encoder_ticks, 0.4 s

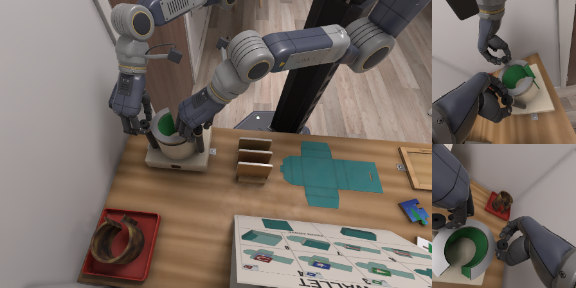R joints 3 33 -11 62 20 -60 -25, 614 -123 170, -1 -1 -100, 88 47 -1, 28, tips 15 26 124, 24 68 125, 6 69 125, -10 41 56, -22 42 51. L joints -26 21 4 78 6 -62 -11, 521 -12 171, 0 0 -100, -85 53 0, 29, tips 14 -26 124, 22 -70 126, 4 -70 125, -12 -66 122, -28 -67 109. Torso joints 743. Base. Camera 706 260 640, -34 -37 -86, -72 70 -2
2087,2418,1919,2751,2279,1366,1764,28,15,26,124,24,68,125,6,69,125,-10,41,56,-22,42,51,1757,2284,2089,2932,2112,1343,1923,29,14,-26,124,22,-70,126,4,-70,125,-12,-66,122,-28,-67,109,743,0,0,2048

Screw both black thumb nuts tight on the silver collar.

2139,2501,1895,2627,2488,1285,1414,29,15,24,124,24,69,125,7,70,125,-10,41,62,-21,39,58,1627,2280,2151,2937,1858,1328,2304,30,15,-24,125,22,-70,126,4,-69,125,-12,-70,122,-28,-72,109,743,0,0,2048
